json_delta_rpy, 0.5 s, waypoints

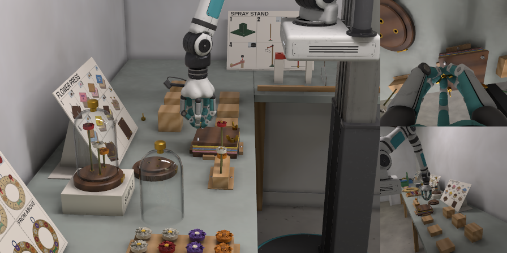R 431 276 112, 0 -1 -100, -91 -40 0, 12, tips 0 -12 144, 11 -5 145, 9 11 146, -9 13 147, -12 -6 145. Base. Camera 293 1940 730, 9 -93 -35, -100 -9 -1

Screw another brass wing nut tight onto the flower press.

{"arm": {"position": {"x": 0.4, "y": -1.1, "z": -9.6}, "rotation": {"roll": 0.2, "pitch": 0.1, "yaw": 0.0}, "grip": 0.00, "thumb": {"thumb_x": 0.0, "thumb_y": 8.4, "thumb_z": -5.5}, "index": {"index_x": -14.7, "index_y": 5.7, "index_z": -9.7}, "middle": {"middle_x": -12.9, "middle_y": -14.0, "middle_z": -11.0}, "ring": {"ring_x": 12.9, "ring_y": -17.0, "ring_z": -13.0}, "little": {"little_x": 13.0, "little_y": 10.9, "little_z": -9.1}}, "base": {"forward": -0.1, "left": 0.1, "turn_left": 0.0}}
